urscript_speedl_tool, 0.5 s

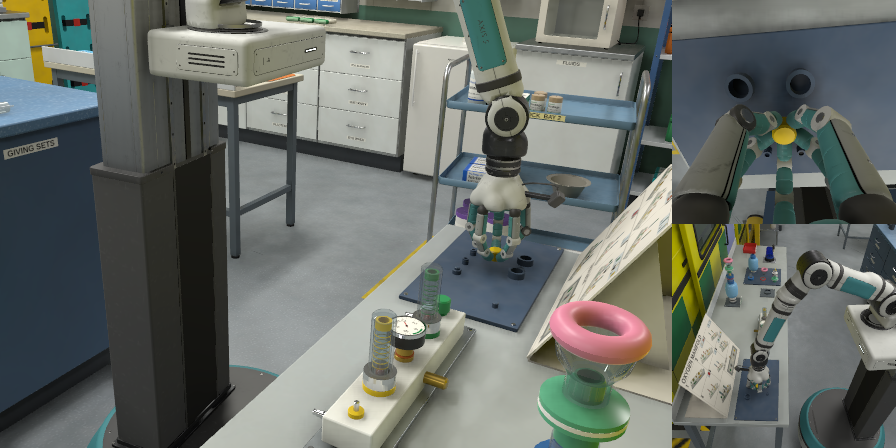R 313 484 1092, 5 100 -1, -100 5 -5, 19, tips 0 -17 146, 17 -5 146, 10 14 147, -10 15 146, -16 -5 146. Base. Camera 515, 2 38 93, 100 -4 0

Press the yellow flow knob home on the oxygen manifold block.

speedl(in_tool([0.081, 0.043, -0.098, 0.35, 0.19, -0.09]), a=5)
rq_move(249)
set_thumb([0.000, 0.002, -0.002])
set_index([-0.003, -0.002, -0.002])
set_middle([-0.001, -0.002, -0.002])
set_ring([-0.001, -0.003, -0.002])
set_little([0.002, 0.003, -0.005])
set_base([0.000, 0.000, 0.000])
